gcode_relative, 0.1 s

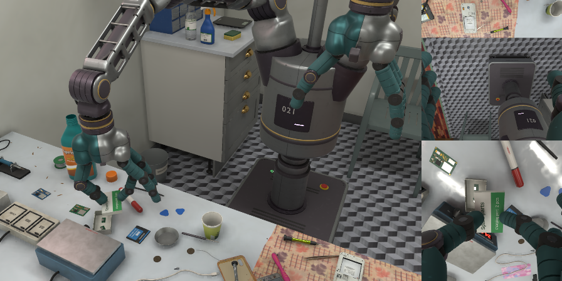R 882 -334 124, -2 1 -100, -65 76 2, 27, tips 0 -29 232, 37 125 232, 0 26 234, -37 125 232. L 647 228 437, 0 0 -100, 0 -100 0, 202, tips 0 120 232, 37 -117 234, 0 -117 234, -37 -117 234. Camera 1512 293 873, -75 -37 -55, -45 89 1

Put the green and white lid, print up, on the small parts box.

T1 G91 G1 X6.7 Y-6.8 Z-2.1 A0.1 B0.1 C-1.5 S12.5
T2 G91 G1 X0.0 Y0.1 Z0.0
